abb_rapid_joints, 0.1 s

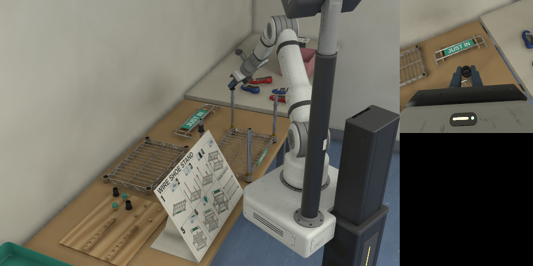R joints 31 46 86 62 25 92, 729 -307 264, 65 5 -76, 8 -100 0, 20. Torso joints 592. Base. Camera -720 1080 1196, 67 -54 -51, -65 -76 -3
MoveAbsJ [31.2,45.8,86.5,62.1,25.4,91.8], vmax, fine, tool0;
g_MoveTo 20.4;
Set_torso [591.7];
Set_base [0.0,0.0,0.0];

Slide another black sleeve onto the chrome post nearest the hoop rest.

MoveAbsJ [31.2,46.1,86.7,63.2,25.2,90.5], vmax, fine, tool0;
g_MoveTo 15.4;
